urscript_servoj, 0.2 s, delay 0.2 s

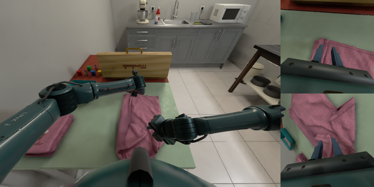R joints 72 43 -103 133 -147 63 -38, 363 -56 882, 42 35 -84, -50 -68 -54, 29. L joints 74 8 -93 65 39 -73 64, 635 46 875, 59 18 -79, -1 -97 -23, 27. Torso joints 417. Base. Head 0 43. Camera 112 -1 1350, 73 0 -68, 0 -100 0
servoj([1.2565, 0.7433, -1.8043, 2.3159, -2.5687, 1.1039, -0.6611]) # right
rq_move(188) # right
servoj([1.2864, 0.1315, -1.6298, 1.1356, 0.6756, -1.2687, 1.1238]) # left
rq_move(193) # left
set_torso([0.417])
set_base([0.000, 0.000, 0.0000])
set_head([-0.0013, 0.7517])

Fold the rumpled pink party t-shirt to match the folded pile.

servoj([1.4042, 0.7613, -1.8131, 2.2930, -2.3562, 1.1311, -0.8840]) # right
rq_move(183) # right
servoj([1.3165, 0.2636, -1.5692, 1.3065, 0.7795, -1.3024, 1.0579]) # left
rq_move(186) # left
